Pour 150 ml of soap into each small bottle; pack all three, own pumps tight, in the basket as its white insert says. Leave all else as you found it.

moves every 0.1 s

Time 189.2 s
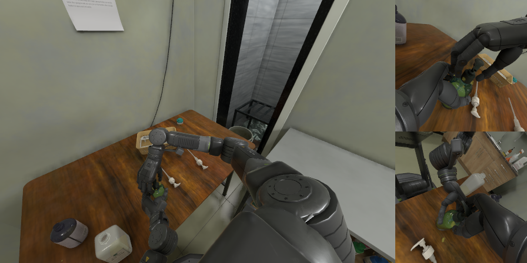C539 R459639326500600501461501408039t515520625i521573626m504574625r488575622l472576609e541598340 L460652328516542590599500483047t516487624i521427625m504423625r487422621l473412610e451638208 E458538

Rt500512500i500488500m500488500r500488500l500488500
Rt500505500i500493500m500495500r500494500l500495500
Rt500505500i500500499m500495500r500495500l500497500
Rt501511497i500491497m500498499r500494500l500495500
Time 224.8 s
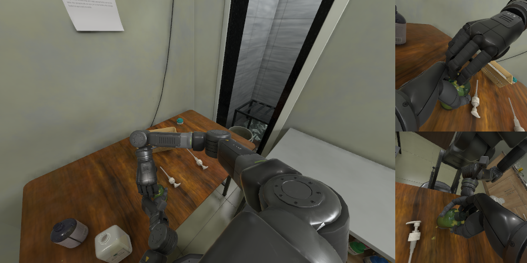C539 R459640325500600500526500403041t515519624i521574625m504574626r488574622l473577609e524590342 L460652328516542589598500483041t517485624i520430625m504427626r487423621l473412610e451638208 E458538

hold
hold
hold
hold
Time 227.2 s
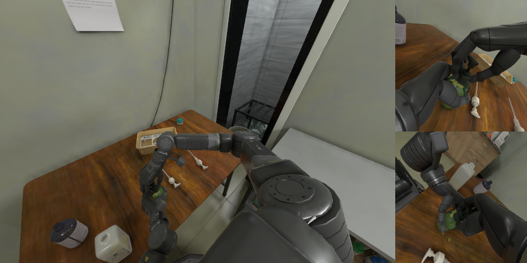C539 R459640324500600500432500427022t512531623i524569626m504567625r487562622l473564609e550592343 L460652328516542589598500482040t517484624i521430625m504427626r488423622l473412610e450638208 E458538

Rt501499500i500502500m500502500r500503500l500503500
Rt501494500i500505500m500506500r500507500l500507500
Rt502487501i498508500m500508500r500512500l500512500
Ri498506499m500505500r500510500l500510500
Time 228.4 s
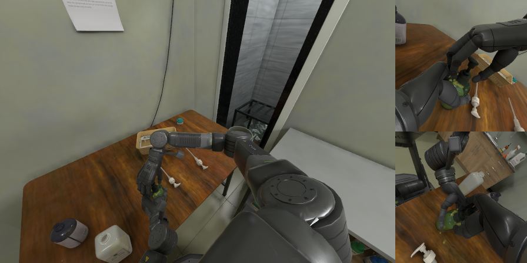C539 R459640324500600500456500410040t515519624i521575625m504574625r487575622l472577609e543592343 L460652328516542589598501483040t517484624i521431625m504427626r487423622l473412610e451638207 E458538

hold
R500499499500499500500
hold
R499499500
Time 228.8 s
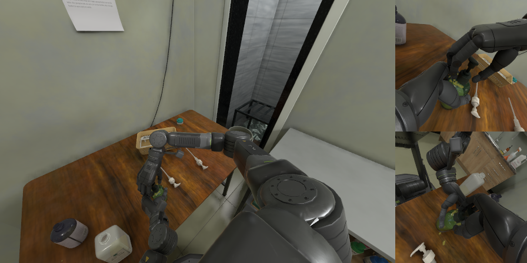C539 R459640324500600500458500409040t515519624i521575625m504574625r487575622l472577609e542592343 L460652328516542589598501483040t517484624i521431625m504427626r487423622l473412610e450638208 E458538

hold
hold
hold
R499500499500496499500t500502500i500498500m500497500r500497500l500498500 Lt501472494
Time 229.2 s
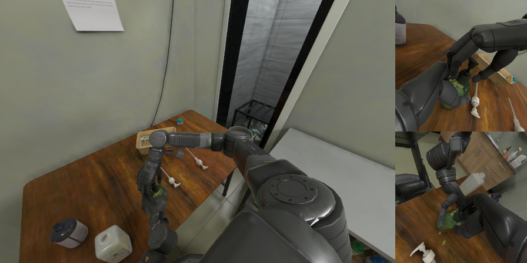C539 R459640324500600500458500409040t515519624i521575625m504574625r487575622l472577609e542592343 L460652328516542589598501482040t517484624i521431625m504427626r487423622l473412610e450638208 E458538

R498500498500493499500t500508500i500492500m500491500r500491500l500492500
R498500498500494500500t500512500i500488500m500488500r500488500l500489500
Rt500511500i500489500m500493500r500493500l500489500
Rt500503500i500501500m500494500r500494500l500495500
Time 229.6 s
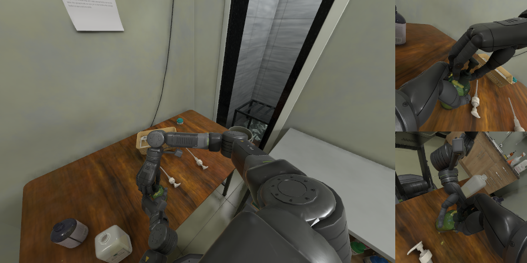C539 R459640324500600500464500407022t514528625i521567626m504564626r487564622l472565609e540593343 L460652328516542589598501482040t517484624i521431625m504427626r487423622l473412610e451638208 E458538

Rt501509498i500493498m500497499r500495500l500495500
Rt504531486i499480493m500491496
Rt507547473i499470488m501487493
Rt506539480i499474490m501489495
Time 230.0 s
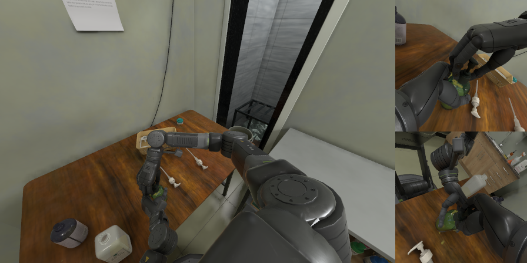C539 R459640324500600500464500407018t515532623i517568626m504562625r487559622l472561609e540593343 L460652328516542589598501483040t517484624i521431625m504427626r487423622l473412610e450638208 E458538

R500499499500502500500t506536482i501473490m501488495r500498500l500498500
R500499499500516500500t503534483
R501499499501531499500t503533484i497473490m501489495
R502499499501540499500t505532485i496476491m501490496e535497500
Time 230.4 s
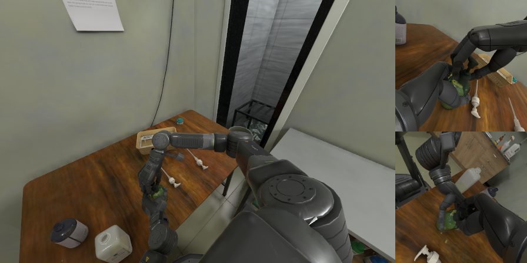C539 R459640324501600500440501420016t512533623i523567626m504562625r487558622l472560609e545593343 L460652328516542589598501483040t517484624i521431625m504427625r487423622l473412610e451638208 E458538

R501499499500540500500t508530486i496477492
R500499498500526501500t508529487i497478492m500490496
Rt508525489i497479493m500491496
R499499499500496500500t508521492i498482494m501493497
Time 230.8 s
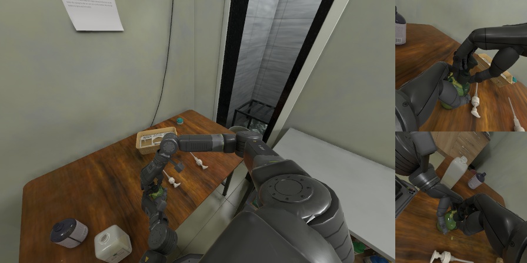C539 R459640324500600500419500441017t512533623i522567626m503562625r487558622l472560609e553592342 L460651328516542589598501482040t517484624i521431625m504427625r487423622l473412610e450638207 E458538

R499499500500490500500t508522492i498481494
R499499500500489500500i498480494
R499499499500491500500i498479493
Rt506525490i498478492m500493497
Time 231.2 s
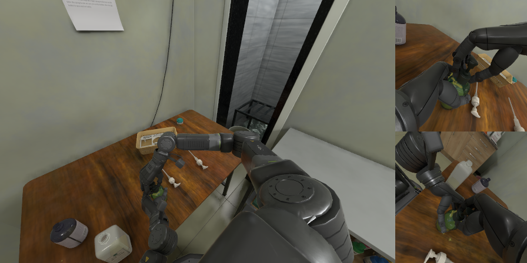C539 R459640324500600500428500430018t515532623i522567626m504561625r487558622l472560609e551592343 L460651328516542589598501482040t517484624i521431625m504427625r487423622l473412610e450638207 E458538

R500499499500498500500t505523491i498479493
Rt504520493i499481494m500495498
Rt505522492i499480493m501495498
Rt505526490i499478493m501494498
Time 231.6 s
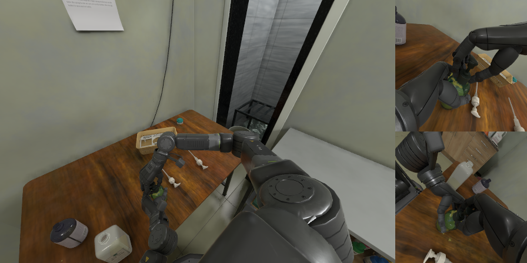C539 R459640324500600500429500430018t515532623i522567626m503561625r487558622l472560609e551592343 L460651328516542589598501482040t517484624i521431625m504427625r487423622l473412610e450638207 E458538

Rt504522492i498480493m501495498
Rt505525490i498478493m501494498
Rt505523491i499479493
Rt504520493i499481494m501495498
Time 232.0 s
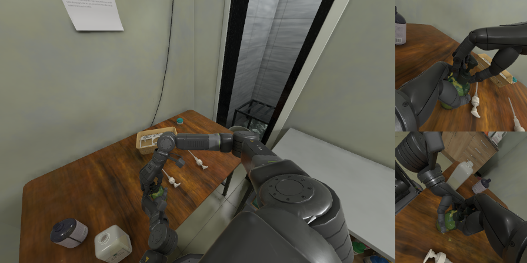C539 R459640324500600500429500430018t515532623i522568626m504561625r487558622l472560609e551592343 L460651328516542589598501482040t517484624i521431625m504427625r487423622l473412610e450638207 E458538

Rt504523492i499479493 Lt502472494i499514497m500508498r500505499
Rt504525490i498478492m501494497
Rt505528489i498477492
hold
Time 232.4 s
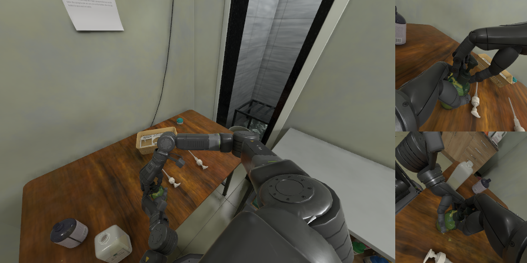C539 R459640324500600500429500430017t515532624i521568626m504561625r487558622l472560609e551592343 L460651328516542589598501482040t517484624i521431626m504427625r487423621l473412610e451638207 E458538

Rt505528488m501493497
Ri499476491
R499499499
Rt505529488
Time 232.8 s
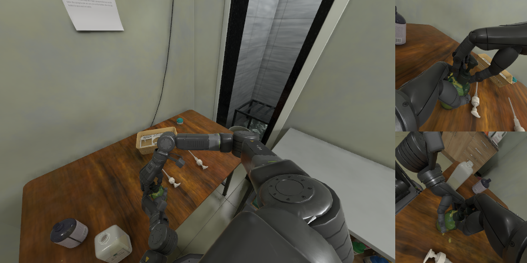C539 R459640324500600500429500430018t514532624i520567626m504561625r487558622l472560609e551592343 L460651328516542589598501482040t517484624i521431626m504427625r487423621l473412610e450638207 E458538

hold
hold
hold
Rt505528489i500477492
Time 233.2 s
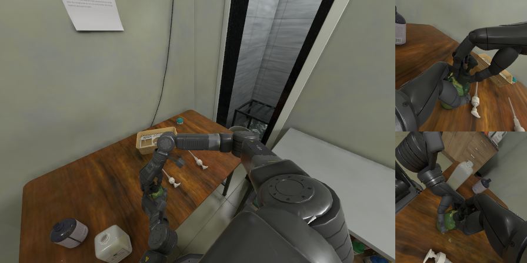C539 R459640324500600500429500430018t514532624i520567626m504561625r487558622l472560609e551592343 L460651328516542589598501482040t517484624i521431626m504427625r487423621l473412610e450638207 E458538

hold
hold
Rt504521492i499480493m500495498
Rt504517494i499482494m500496499
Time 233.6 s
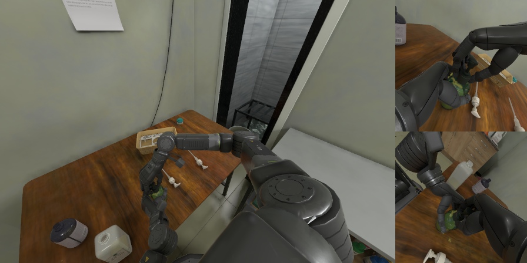C539 R459640324500600500429500430018t515532624i522567626m503561625r487558622l472560609e551592343 L460651328516542589598501482040t517484624i521431626m504427625r487423621l473412610e450638207 E458538

hold
hold
hold
Rt504520493i498481494
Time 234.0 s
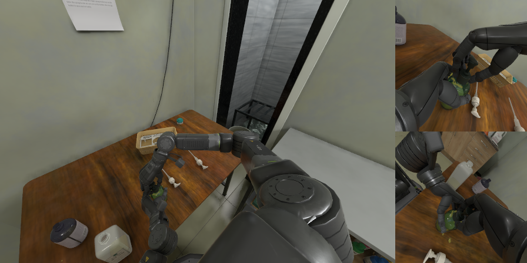C539 R459640324500600500429500430018t515531624i522567626m503561625r487558622l472560609e551592343 L460651328516542589598501482040t517484624i521431626m504427625r487423621l473412610e450638207 E458538

Rt502512497i499488497m501498499
Rt500502500i500498500m500499500
Rt500499500i500501500m500501500r500501500l500501500
Rt500499500i500501500m500502500r500502500l500502500
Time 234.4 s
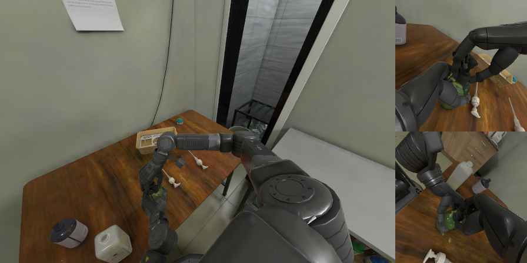C539 R459640324500600500429500430020t514530624i522568626m503562625r487558622l472560609e551592343 L460651328515542589598501482040t517484624i521431626m504427625r487423621l473412610e450638207 E458538

Rt500498500i500502500m500502500r500503500l500503500
Rt500498500i500502500m500503500r500503500l500503500
Rt501493500i500507499m500509500r500510500l500510500
Rt501491500i499507499m501513499r500515500l500514500
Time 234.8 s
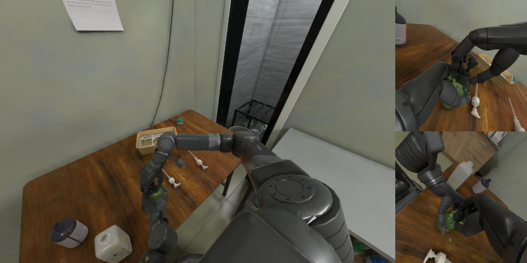C539 R459640324500600500429500430031t515525624i522574626m503569625r487565622l472567610e551592343 L460651328515542589598501483040t518484624i521431626m504427625r487423621l473412610e450638207 E458538

Ri499503499m501510499
Rm501504500
Rm500500501
Ri500499500m500499501
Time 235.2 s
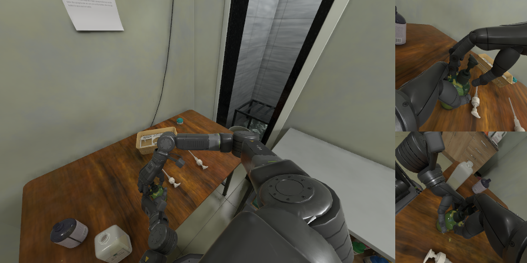C539 R459640324500600500429500430040t515519624i521575625m504575625r487575622l472576609e551592343 L460651328516542589598501482040t518484624i521431626m504427625r487423621l473412610e450638207 E458538

hold
R500499499
R501499498501494500500
R500499498501480500500
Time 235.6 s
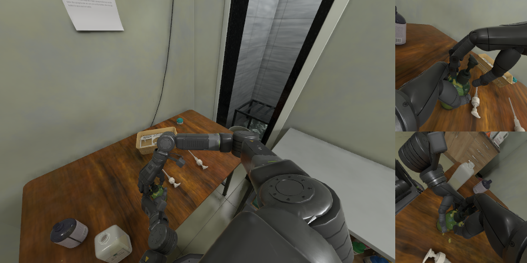C539 R460640324500600500433500426040t515519624i521574625m504574625r487575622l472576609e550592343 L460651328516542589598501482040t518484624i521431626m504427625r487423621l473412610e450638207 E458538

R499499499500467500500
R498499499500460499500
R498500499500465499500
R498499499500479500500m500501500
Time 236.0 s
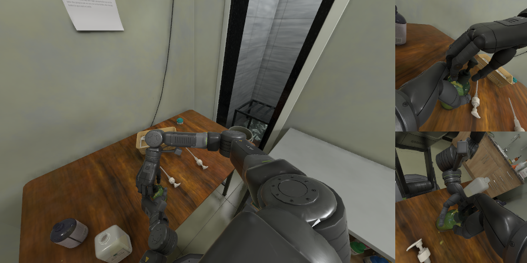C539 R459640324500600500475500403040t515519624i521574625m504573625r487573621l472576609e539592343 L460651328515542590598501483040t518484624i521431626m504427625r487423621l473412610e451638207 E458538

hold
hold
Rt500504500i500496500m500496500r500496500l500496500 Lt500473494i499515496
R500500498t500509500i500490500m500490500r500491500l500490500
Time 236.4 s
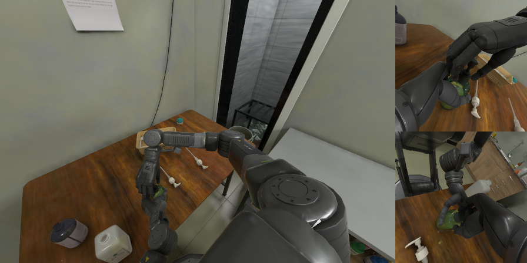C539 R459640324500600500477500403036t515521624i521572625m504571625r487571621l472574609e537592343 L460651328515542590598501483040t518484624i521431626m504427625r487423621l473412610e451638207 E458538

Rt500511500i500489500m500488500r500489500l500488500
Rt500510500i500493500m500495500r500496500l501495500
Rt500503501i500502500m500500499r500496500l501496500
Rt501516495i499490497m500495498r500497500l500496500
